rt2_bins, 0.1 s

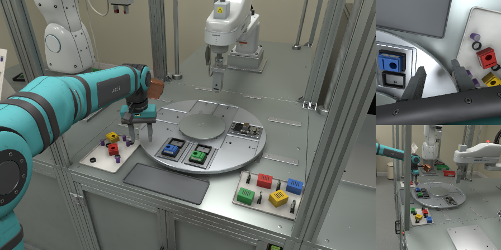R 739 -145 90, 0 -1 -100, -4 100 -1, 48. Base. Camera -47 -308 647, 84 0 -54, 0 -100 0

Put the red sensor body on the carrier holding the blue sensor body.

0 133 147 125 128 128 139 144 128 128 128
